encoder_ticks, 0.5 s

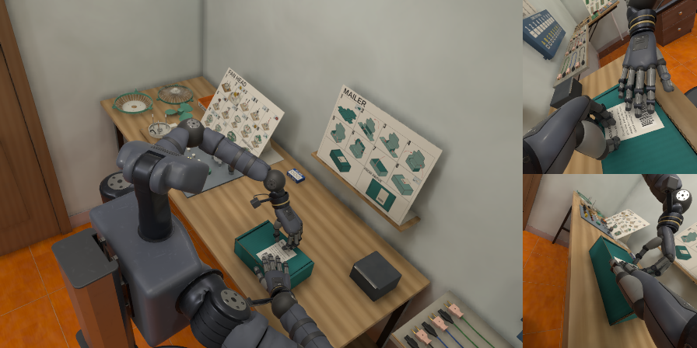R joints 54 61 -94 134 16 -32 44, 372 -84 30, 18 21 -96, 54 80 28, 31, tips 56 104 74, 27 144 96, 5 155 100, -18 146 96, -40 123 85. L joints 92 28 -107 93 111 -45 -28, 495 5 93, -9 5 -99, -11 99 6, 23, tips 15 -29 124, 21 -64 125, 4 -69 126, -13 -65 122, -28 -67 110. Torso joints 673. Base. Camera -234 -599 1211, 53 54 -66, 77 -64 9
2667,2745,976,3567,2230,1684,2552,31,56,104,74,27,144,96,5,155,100,-18,146,96,-40,123,85,3093,2363,833,3103,3312,1540,1728,23,15,-29,124,21,-64,125,4,-69,126,-13,-65,122,-28,-67,110,673,0,0,2048

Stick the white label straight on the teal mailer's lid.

2722,2733,948,3565,2326,1657,2519,30,56,104,75,27,144,96,6,151,104,-18,145,98,-40,123,85,3090,2372,833,3101,3314,1531,1719,22,15,-29,124,21,-64,125,4,-67,127,-13,-65,122,-28,-67,110,672,0,0,2048
